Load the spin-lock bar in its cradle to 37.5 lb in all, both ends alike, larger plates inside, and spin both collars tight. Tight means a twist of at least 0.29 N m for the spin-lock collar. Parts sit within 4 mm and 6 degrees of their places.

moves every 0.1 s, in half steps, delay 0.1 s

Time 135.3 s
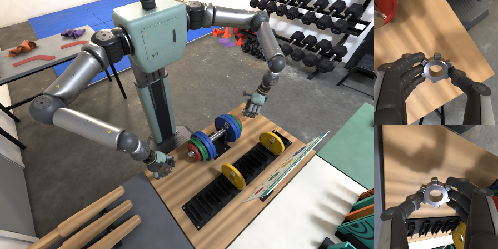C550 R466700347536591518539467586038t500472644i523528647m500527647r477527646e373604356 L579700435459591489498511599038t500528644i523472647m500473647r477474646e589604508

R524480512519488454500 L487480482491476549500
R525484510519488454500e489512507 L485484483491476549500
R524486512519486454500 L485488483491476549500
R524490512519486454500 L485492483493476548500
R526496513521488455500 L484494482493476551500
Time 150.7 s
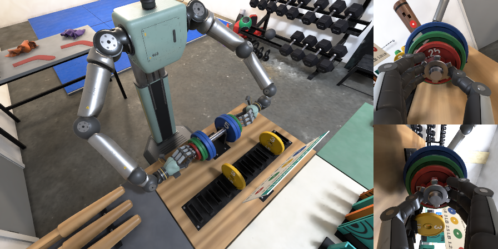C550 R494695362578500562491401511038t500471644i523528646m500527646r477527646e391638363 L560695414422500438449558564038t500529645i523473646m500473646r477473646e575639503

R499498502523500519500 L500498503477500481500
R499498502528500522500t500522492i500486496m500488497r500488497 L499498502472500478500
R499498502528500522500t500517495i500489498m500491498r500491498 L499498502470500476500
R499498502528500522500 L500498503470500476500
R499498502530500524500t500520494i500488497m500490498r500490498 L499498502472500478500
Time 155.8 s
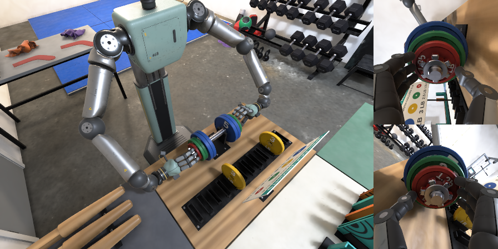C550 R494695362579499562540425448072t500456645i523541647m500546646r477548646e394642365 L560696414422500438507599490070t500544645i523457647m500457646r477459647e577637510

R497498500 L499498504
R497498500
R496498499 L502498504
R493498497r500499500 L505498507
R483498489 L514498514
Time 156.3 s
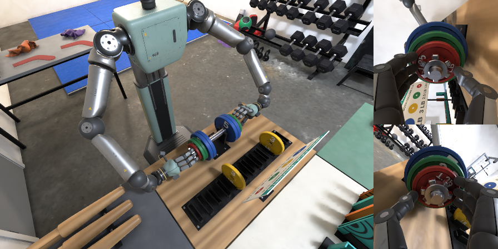C550 R493695362579499562540425448064t500458645i523540646m500540647r477541647e394642365 L561696415422500438507599490065t500542645i523460646m500460646r477459647e577637510

R472496480 L525498523
R463486483 L525486530
R458468498 L514466537
R456446513 L498444544
R455426528 L482426552
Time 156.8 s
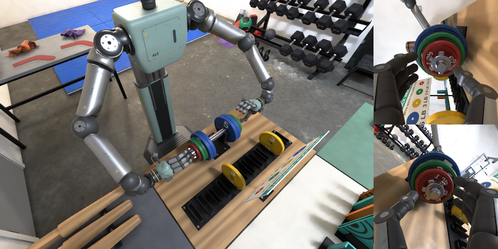C550 R484689359579499561540425448064t500458645i523540646m500540647r477540647e384637365 L565689423422500438507599490065t500542645i523460646m500460646r477459647e579631519

R456416536 L475416554
R456414539 L474414551
R462428531 L479428542
R473446522 L485448532
R486470512 L491470518
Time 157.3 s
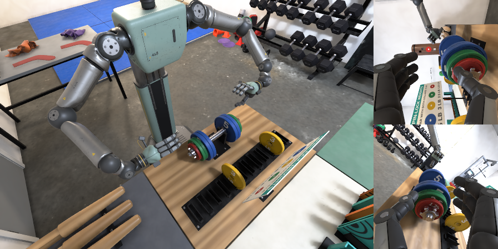C550 R474671368579500562541425448064t500458645i523540646m500540647r477540647e365632372 L560671435422500438508599491065t500542645i523460646m500460646r477459647e578623538

R493488505
R498496503 L499496502
hold
hold
hold
hold
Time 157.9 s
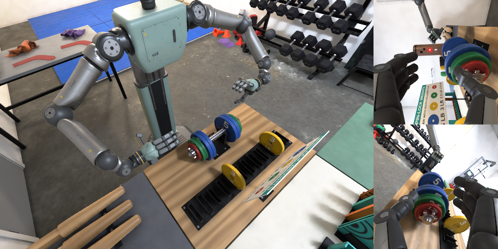C550 R473668368579499562540425448064t500458645i523540646m500540647r477540647e361630374 L559668436422500438507599490065t500542645i523460646m500460646r477459647e578620541

L499500502
hold
hold
hold
hold
hold
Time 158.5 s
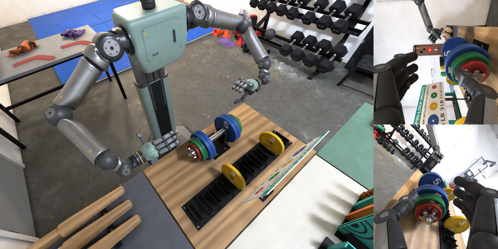C550 R473668368579499562540425448064t500458645i523540646m500540647r477540647e361630374 L559668436422500438507599490065t500542645i523460646m500460646r477459647e578620541

hold
hold
hold
hold
hold
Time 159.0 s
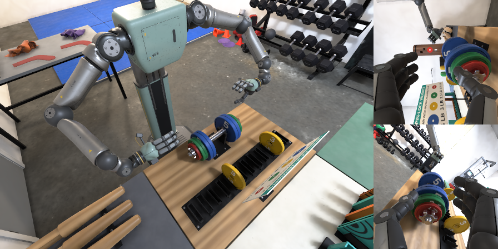C550 R473668368579499562540425448064t500458645i523540646m500540647r477540647e361630374 L559668436422500438507599490065t500542645i523460646m500460646r477459647e578620541

done
